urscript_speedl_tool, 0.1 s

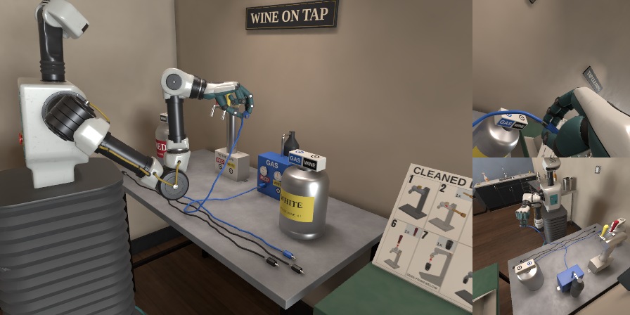R 23 199 1013, 60 80 5, 78 -60 19, 10, tips 16 37 123, 23 60 124, 6 62 124, -10 42 56, -22 42 51. Base. Camera 1363, 0 32 95, 100 -1 0

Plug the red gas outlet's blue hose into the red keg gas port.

speedl(in_tool([0.008, 0.002, 0.001, 0.00, 0.00, 0.00]), a=5)
rq_move(255)
set_thumb([0.000, 0.000, 0.000])
set_index([0.000, 0.000, 0.000])
set_middle([0.000, 0.000, 0.000])
set_ring([0.000, 0.000, 0.000])
set_little([0.000, 0.000, 0.000])
set_base([-0.008, 0.008, 0.25])
